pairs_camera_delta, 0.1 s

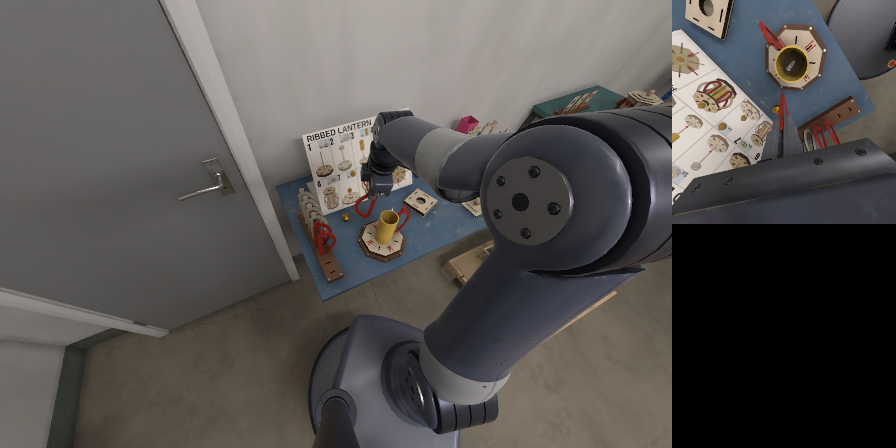R 103 -86 640, -5 43 90, 1 90 -43, 4. Base. Camera 716, 0 -56 -83

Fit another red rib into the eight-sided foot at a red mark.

position x=+16 y=-3 z=+20 rotation rx=-3.8 ry=+12.8 rz=+22.6 grip=-4
